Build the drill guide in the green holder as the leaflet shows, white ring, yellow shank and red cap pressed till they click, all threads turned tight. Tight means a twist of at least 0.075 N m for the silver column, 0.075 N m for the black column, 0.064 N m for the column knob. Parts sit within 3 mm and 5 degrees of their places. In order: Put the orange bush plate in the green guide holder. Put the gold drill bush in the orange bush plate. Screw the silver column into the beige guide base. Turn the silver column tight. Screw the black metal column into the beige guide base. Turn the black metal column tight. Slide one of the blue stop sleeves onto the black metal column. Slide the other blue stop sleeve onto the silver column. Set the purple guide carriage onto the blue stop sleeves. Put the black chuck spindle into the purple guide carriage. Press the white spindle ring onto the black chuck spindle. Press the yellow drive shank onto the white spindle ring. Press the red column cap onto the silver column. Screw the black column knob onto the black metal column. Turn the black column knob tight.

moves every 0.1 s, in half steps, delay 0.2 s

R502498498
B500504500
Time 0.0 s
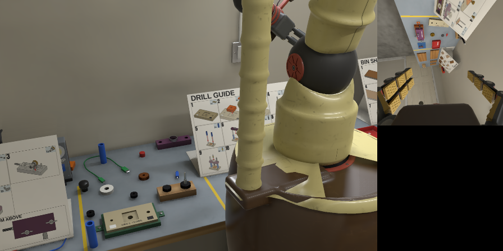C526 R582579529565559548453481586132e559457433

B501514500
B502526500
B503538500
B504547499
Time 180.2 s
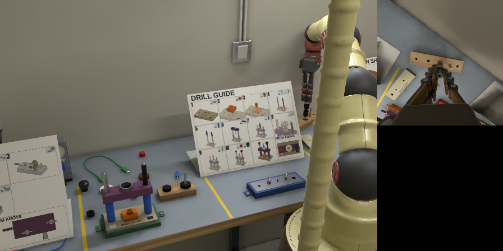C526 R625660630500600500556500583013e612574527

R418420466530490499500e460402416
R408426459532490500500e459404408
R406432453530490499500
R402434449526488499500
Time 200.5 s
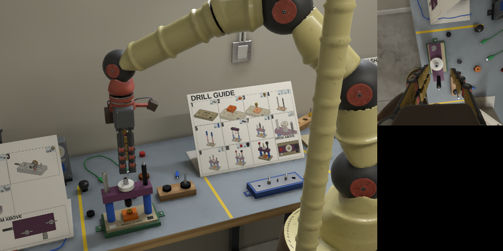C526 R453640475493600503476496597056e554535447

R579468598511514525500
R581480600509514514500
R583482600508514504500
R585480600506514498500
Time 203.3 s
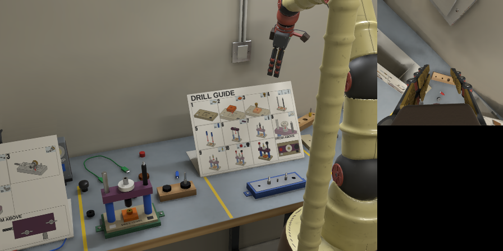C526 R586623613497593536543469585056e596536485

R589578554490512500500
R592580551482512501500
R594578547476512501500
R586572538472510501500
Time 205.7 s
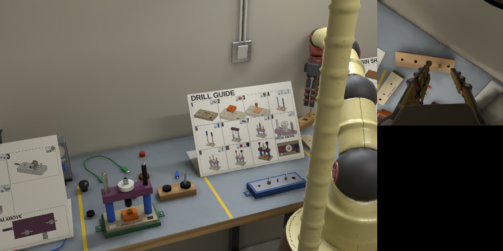C526 R633669637500600500559500580056e616586533

R500532494
R500540496
R500546496
R498544496
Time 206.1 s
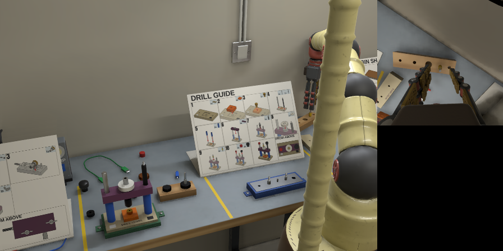C526 R633674637500600500559500580046e617586534

R498532496
R498518496
hold
R498498496
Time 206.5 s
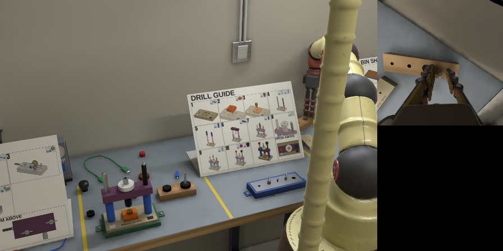C526 R633683637500600500559500580030e617590535

hold
hold
R500496496500500500470
hold
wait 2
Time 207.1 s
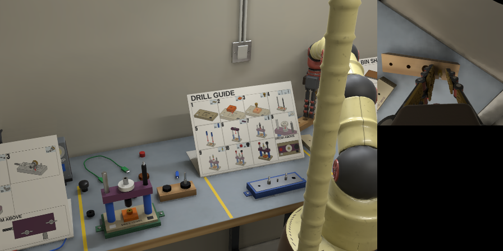C526 R633683637500600500559500580030e617590535

hold
hold
hold
hold
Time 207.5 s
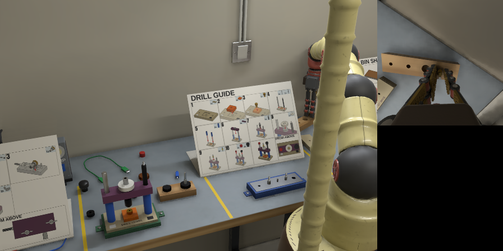C526 R633683637500600500559500580014e617590535

hold
hold
hold
hold
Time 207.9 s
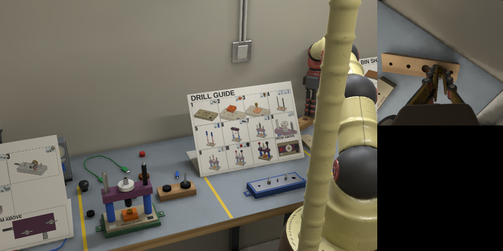C526 R633683637500600500559500580009e617590535

hold
hold
R498478496
R498456496
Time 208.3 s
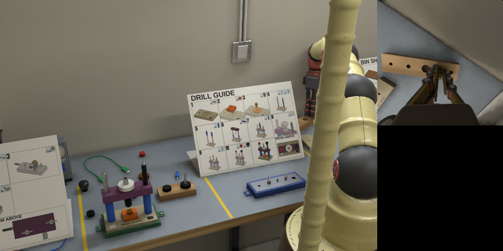C526 R633683637500600500559500580009e617590535

R496432498
R492422496502498500500
R471420487512494499500
R447424479522490497500
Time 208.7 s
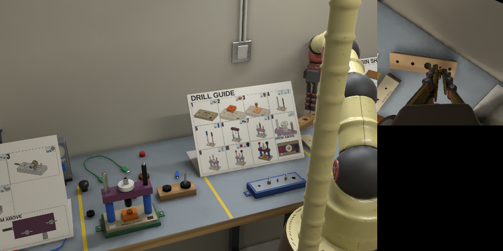C526 R632674637500600500559500580009e617587534

R429422470528488497500
R420428464530486497500
R416432460530484497500
R408430453526482497500
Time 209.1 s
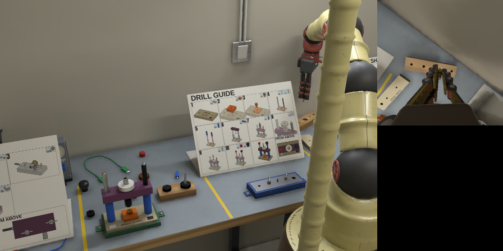C526 R621658633501599517553485583009e611567521

R403424447520482497500
R401422439514480497500
R403422435506480498500
R405422433500480498500
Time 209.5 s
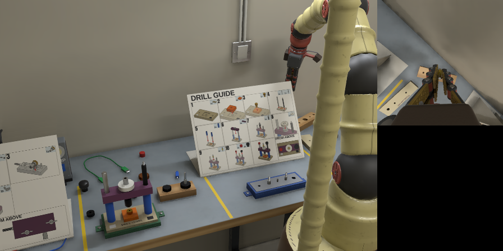C526 R601644623500594535541468585009e602547500

R405424431498480500500
R407424429496480500500
R407424427496480500500
R408428423496480500500
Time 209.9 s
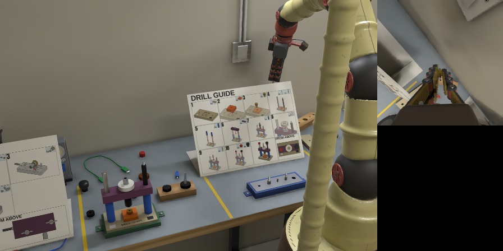C526 R580628609497593538528465589009e595537484

R406436419496478500500
R404454415496476500500
R402468411496476500500
R400482407496476500500
